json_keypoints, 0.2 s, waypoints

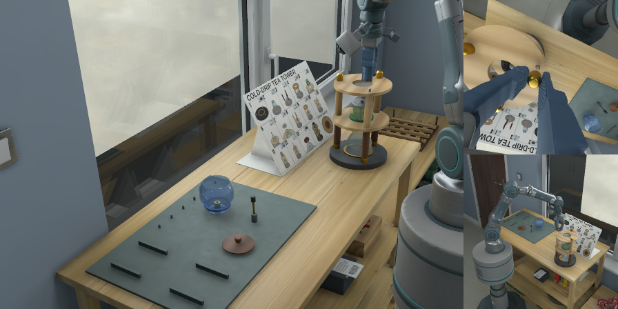R 436 -355 328, 0 -1 -100, -14 99 -1, 21. Base. Camera -195 1255 946, 52 -72 -46, -82 -57 -4
{"arm": {"points": [435.9, -353.8, 448.2, 438.9, -374.9, 328.3, 433.3, -334.4, 328.0]}, "base": [0.0, 0.0, 0.000]}

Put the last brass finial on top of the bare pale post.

{"arm": {"points": [429.2, -354.2, 437.7, 431.7, -371.5, 317.8, 427.2, -338.6, 317.6]}, "base": [0.1, 0.0, 0.000]}
